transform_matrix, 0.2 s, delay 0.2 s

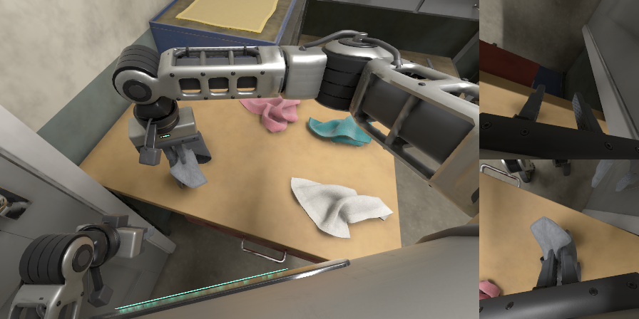R 384 68 946, -1 0 -100, -8 100 0, 8. L 281 192 833, 39 -12 -91, 29 96 0, 46. Base. Head -12 57. Camera 108 -14 1339, 53 -11 -84, -20 -98 0
right matrix: -0.997 -0.082 -0.012 0.384 -0.082 0.997 -0.002 0.068 0.012 -0.001 -1.000 0.946; gripper: 0.008
left matrix: -0.874 0.290 0.390 0.281 0.265 0.957 -0.117 0.192 -0.407 0.001 -0.914 0.833; gripper: 0.046
base: 0.000 0.000 0.000
head: -0.201 1.001

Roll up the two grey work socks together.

right matrix: -0.981 0.192 -0.003 0.396 0.192 0.981 0.002 0.095 0.003 0.001 -1.000 0.946; gripper: 0.005
left matrix: -0.874 0.290 0.390 0.281 0.265 0.957 -0.117 0.192 -0.407 0.001 -0.913 0.833
head: -0.199 1.001
